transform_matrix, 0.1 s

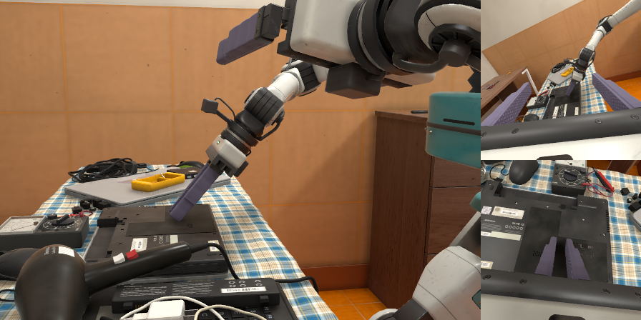R 593 -172 49, 64 0 -77, 0 -100 0, 20. L 478 174 310, 22 -97 -12, -95 -19 -22, 128. Camera 607 681 293, -15 -97 -17, -99 16 0
right matrix: 0.767 0.001 0.641 0.593 0.002 -1.000 -0.001 -0.172 0.641 0.002 -0.767 0.049; gripper: 0.020
left matrix: -0.194 -0.955 0.225 0.478 -0.167 -0.193 -0.967 0.174 0.967 -0.225 -0.122 0.310; gripper: 0.128

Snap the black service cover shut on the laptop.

right matrix: 0.771 0.001 0.637 0.592 0.002 -1.000 -0.001 -0.172 0.637 0.002 -0.771 0.035
